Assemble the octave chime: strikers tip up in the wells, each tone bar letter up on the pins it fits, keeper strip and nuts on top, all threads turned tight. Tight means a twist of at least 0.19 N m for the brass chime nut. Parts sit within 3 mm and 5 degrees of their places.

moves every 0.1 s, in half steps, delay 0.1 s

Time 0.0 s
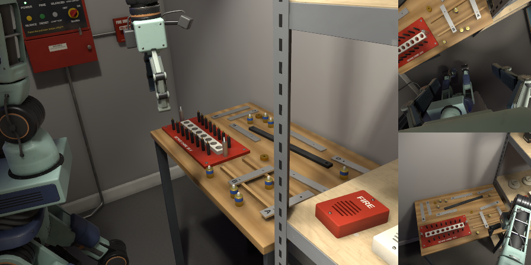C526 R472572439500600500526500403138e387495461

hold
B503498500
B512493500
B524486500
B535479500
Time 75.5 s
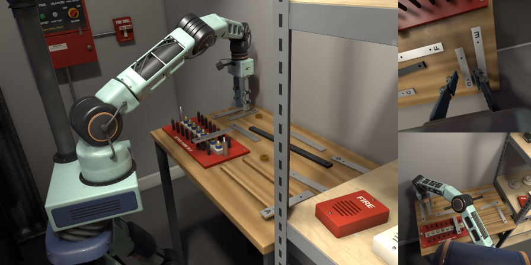C526 R531635577499600499451500587041e494549499

hold
hold
R504518500
R504532500
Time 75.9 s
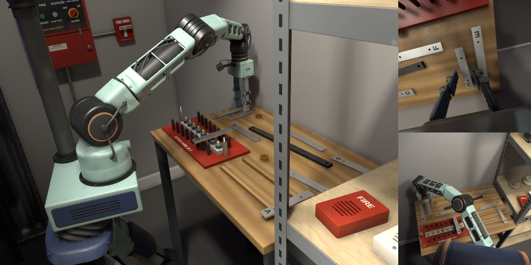C526 R531636576500600500451500587041e494549499

R504534502
R502524502502500498475
R500514500
hold
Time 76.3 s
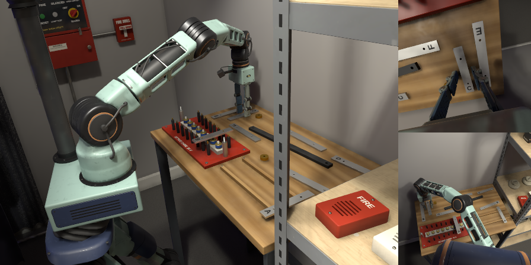C526 R532642577500600500451500587031e495551499

hold
hold
hold
R498496500
R498476498500504500500
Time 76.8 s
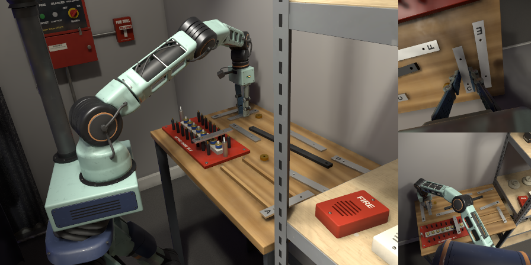C526 R532642576500600500451500587024e495551499

R496454490500512500500
R489444470500534500490e497450466
R481448450500558502500
R479460442500572502500
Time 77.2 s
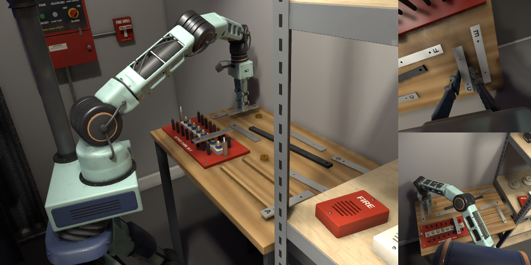C526 R530632572501600501468500595024e494540492

R479474442500578502500
R477484444500578502500
R479488444500576502500
R479490444498576502500
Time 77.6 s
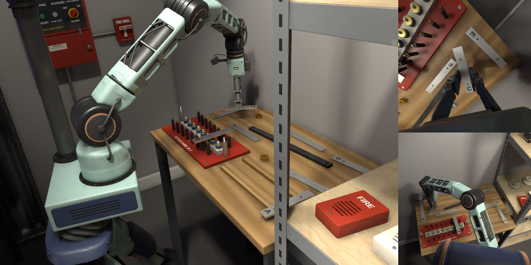C526 R525627560501600501524499597024e488526483

R477492444498578502500
R477492444500576502500
R479492442500576500500
R479492442500576500500
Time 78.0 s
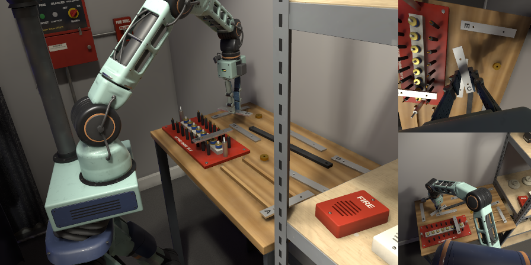C526 R521625547500600501574499568024e480516476

R477492444500578502500
R479492444498576502500
R479492444498578502500
R479492444500578502500
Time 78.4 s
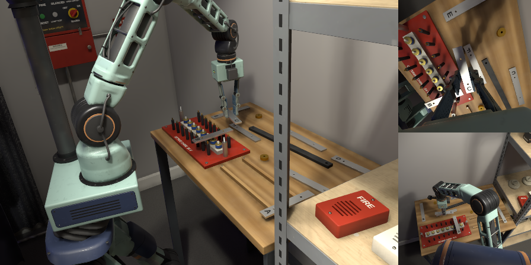C526 R516624535500600501599500516024e471508471

R477492442500578500500
R479492442498576500500
R479492444498576502500
R477492444500576502500
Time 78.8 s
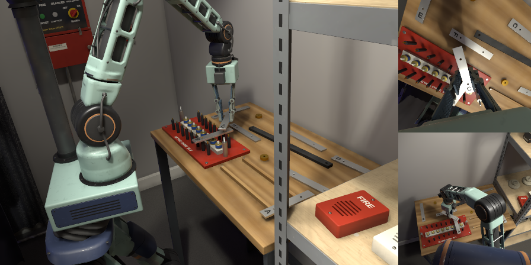C526 R511622522501600501591500459024e462502466

R477494440500576502500
R475496433498570500500
R473502427498562502500
R479512446500538502500
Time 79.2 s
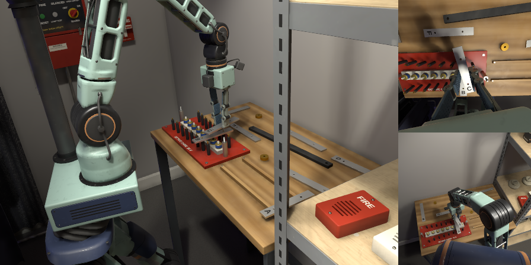C526 R506621508500600500556500417024e452498460

R489522470500516500500
R496518488
hold
hold
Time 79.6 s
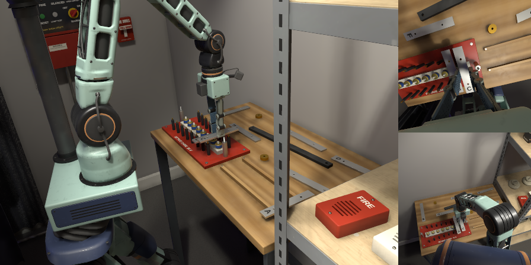C526 R504624502500600500545500411024e451498460

hold
R498502500
R498506500498498502500
R498508500
R500508502
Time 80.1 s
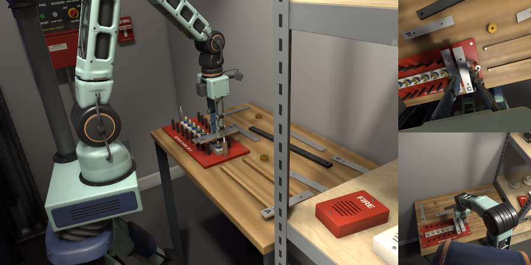C526 R504625502499600500546500411024e452498460

R500508500
R500510500
hold
R500502500
